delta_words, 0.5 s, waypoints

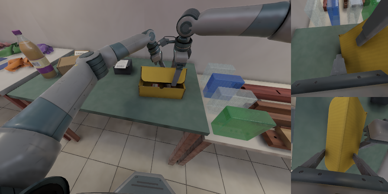R 159 334 491, 2 98 19, 11 -19 98, 113. L 149 401 618, 53 85 -6, -12 0 -99, 0. Base. Head 6 46. Camera 470, 0 72 69, 100 0 0

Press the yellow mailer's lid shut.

R right 2 down 24 away 14 tipaway 3 close 21 L right 1 down 1 near 2 tipaway 0 open 1 B500500500 E500500
